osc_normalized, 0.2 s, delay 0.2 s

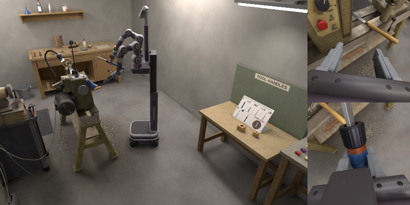R 452 -186 515, 41 1 -91, 1 -100 0, 35. L 451 237 440, 80 -22 -55, -26 -96 -1, 66. Base. Camera -112 2717 1524, -1 -87 -49, -100 1 0

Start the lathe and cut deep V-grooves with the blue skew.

[-0.018, 0.028, 0.011, -0.004, -0.003, 0.000, 1.00, -0.017, 0.026, 0.002, -0.004, -0.003, 0.000, -0.39, 0.064, -0.066, 0.036]
